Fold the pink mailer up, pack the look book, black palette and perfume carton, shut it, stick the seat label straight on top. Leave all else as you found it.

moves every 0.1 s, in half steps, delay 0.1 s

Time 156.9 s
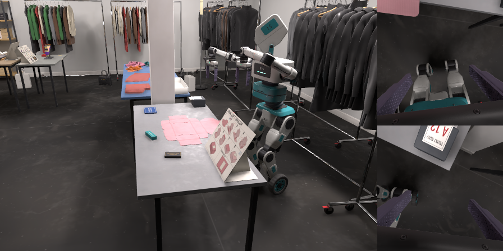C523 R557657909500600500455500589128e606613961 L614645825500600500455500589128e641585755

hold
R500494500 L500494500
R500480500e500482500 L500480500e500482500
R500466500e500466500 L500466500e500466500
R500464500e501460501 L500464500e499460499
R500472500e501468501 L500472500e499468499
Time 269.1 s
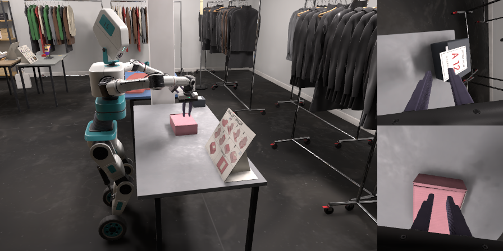C523 R499674712494597524403500478028e457596639 L500690876568572513571430513036e387613848

hold
L523518507
L543532514
L545528513
R500500500 L536508511
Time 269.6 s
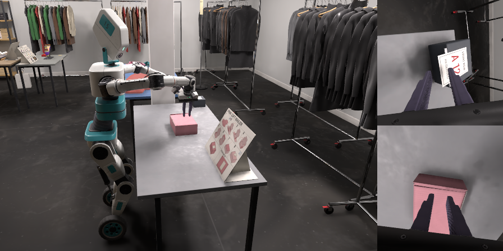C523 R499675713494597523403500478028e457596639 L507694878568572512571431513036e396619844

L520490504
L509482502500500500464
L506480502
L504484501
L511482502
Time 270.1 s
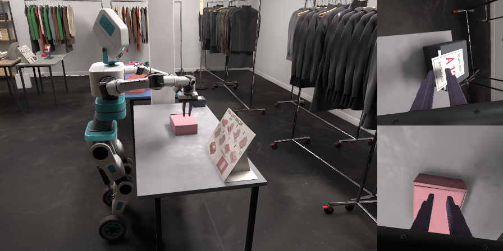C523 R499674713495597524403500477028e457596639 L510690879568572512571431513002e398619842

hold
hold
hold
L501494499
L506482500
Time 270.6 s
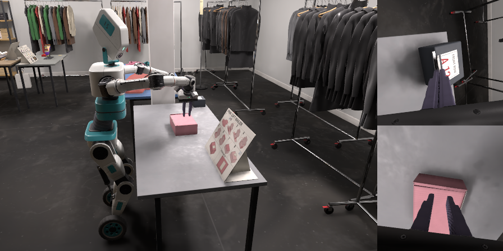C523 R499675713494597523403500478028e457596639 L511689879568572512571431513000e399618842

L511464499
L514460502
L520454504
L523448504
L517438502
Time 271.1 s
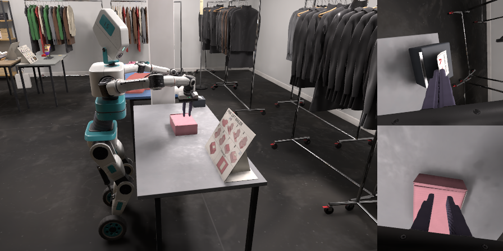C523 R499675713494597523403500478028e457596639 L515677880568572512571431513000e402614840

L507438495
L496460462
L487488424e458454524
L483502402500498500500e457450518
L480504386500498500500e468460512
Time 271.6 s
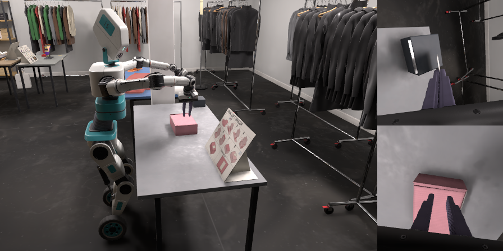C523 R499674713494597524403500477028e457596639 L514668866568572513571430513000e396603844

L478504377e475482510
L480502375
L481502376
L481502376
L481502376499498501500
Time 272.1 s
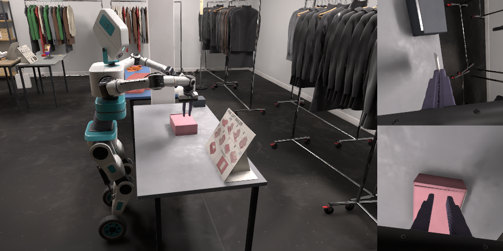C523 R499675713494597524403500478028e457596639 L508669832568572514570430513000e393599845

L481504376
L481504376e540490476
L480502378e549490469
L480500378500498500500e553492464
L478504377e560492454
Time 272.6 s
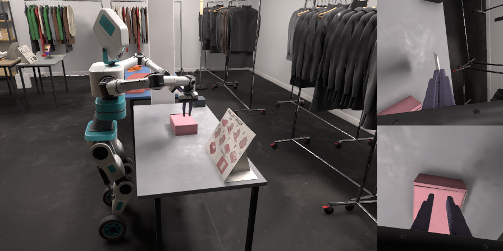C523 R499674713494597523403500478028e457596639 L502669798568572515570430515000e405597838

L481504376e563494447
L481502376e566496438
L480502378e565498430
L480502378e565500418
L481500379e559500416
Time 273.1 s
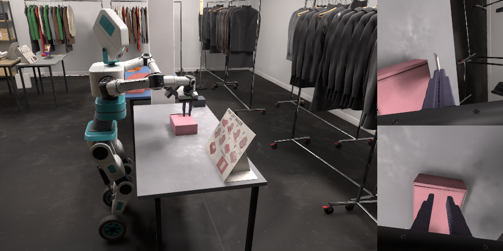C523 R499675713494597523403500478028e457596639 L496670764568572515570430515000e422596819

L482502385e553504410
L483502399500498500500
L485502420
L491502447
L497500476
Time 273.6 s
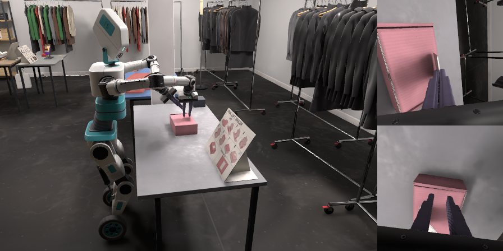C523 R499675713494597523403500478028e457596639 L492671739568572516570430516000e433598799

hold
hold
hold
L500500500
hold
L509498502
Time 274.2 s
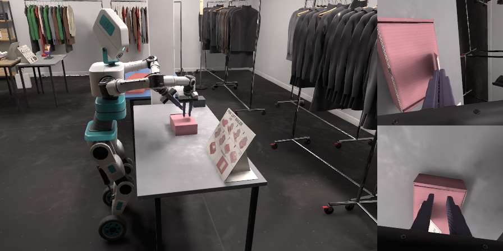C523 R499675713494597524403500478028e457596639 L492670739568572516570430516000e433598798

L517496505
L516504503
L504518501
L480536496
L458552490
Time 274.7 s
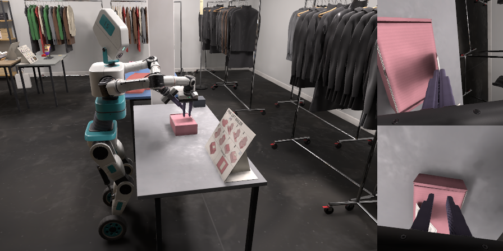C523 R499675713494597524403500478028e457596639 L494673739568572516570430516000e433600798

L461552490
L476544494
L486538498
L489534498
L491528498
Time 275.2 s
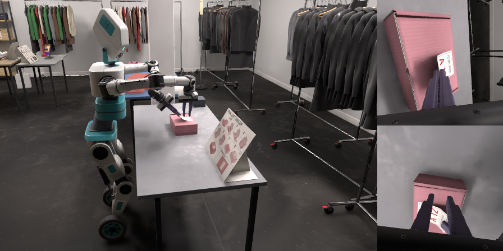C523 R499675713494597524403500478028e457596639 L486685737568572516570430516000e435607796

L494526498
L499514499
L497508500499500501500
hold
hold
